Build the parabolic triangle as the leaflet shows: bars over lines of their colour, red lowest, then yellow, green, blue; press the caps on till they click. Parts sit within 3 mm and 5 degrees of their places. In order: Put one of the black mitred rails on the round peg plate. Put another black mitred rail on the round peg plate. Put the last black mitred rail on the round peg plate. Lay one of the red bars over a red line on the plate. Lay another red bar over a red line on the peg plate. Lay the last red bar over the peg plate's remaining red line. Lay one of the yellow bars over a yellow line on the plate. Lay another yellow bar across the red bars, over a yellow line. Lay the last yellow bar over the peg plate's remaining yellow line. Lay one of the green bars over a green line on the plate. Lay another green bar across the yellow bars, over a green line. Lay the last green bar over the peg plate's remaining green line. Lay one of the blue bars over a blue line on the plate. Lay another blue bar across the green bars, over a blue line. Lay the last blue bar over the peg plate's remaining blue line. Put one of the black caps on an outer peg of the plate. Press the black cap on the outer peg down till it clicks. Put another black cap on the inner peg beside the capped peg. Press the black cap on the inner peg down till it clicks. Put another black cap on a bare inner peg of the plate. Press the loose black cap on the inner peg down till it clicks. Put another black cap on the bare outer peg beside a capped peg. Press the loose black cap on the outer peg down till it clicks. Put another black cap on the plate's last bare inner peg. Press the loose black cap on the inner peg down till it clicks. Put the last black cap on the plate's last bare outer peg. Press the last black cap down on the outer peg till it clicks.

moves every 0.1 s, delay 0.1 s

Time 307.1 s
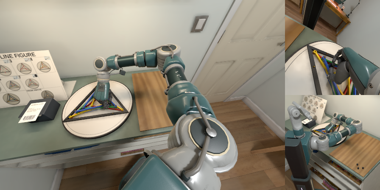C551 R451617326500600494491494401012t518527607i518565608m507544565r490542558l478541552e529555346 E455551

Rm500500506r500498505
R500497498m499500506r500500504l500500503
R500492498r500500504l501500502
R500488498
R500487497499500500500m500500501r500500502l500500501
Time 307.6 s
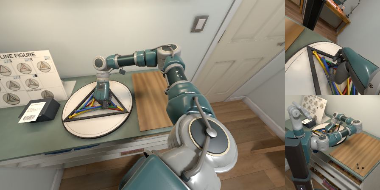C551 R451615326500600494491494401014t517527606i517567608m506544574r490540564l479539558e529555346 E455551

R500489494498500500500l500500501
R499493491496500500500r500500501
R499497489496500501500
R499501489496500501500
R500504492497500500500
